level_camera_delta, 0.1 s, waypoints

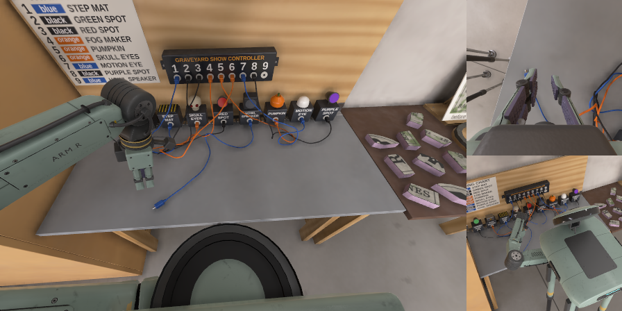R -254 443 262, -24 97 -10, -42 -1 91, 26. Base. Head -4 52. Camera 543, 0 79 61, 100 0 0

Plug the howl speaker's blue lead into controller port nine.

R517507482499483500500 B500500500 E505498
